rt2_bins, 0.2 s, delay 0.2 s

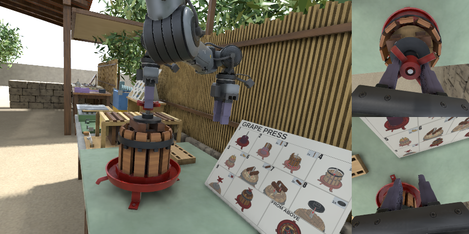R 421 -111 279, 0 0 -100, -14 -99 0, 34. L 205 27 309, 0 0 -100, -31 -95 0, 44. Base. Camera -52 -630 396, 49 86 -18, 87 -48 9

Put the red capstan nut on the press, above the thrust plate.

0 128 128 128 128 128 128 162 128 128 128 128 128 75 169 128 128 128
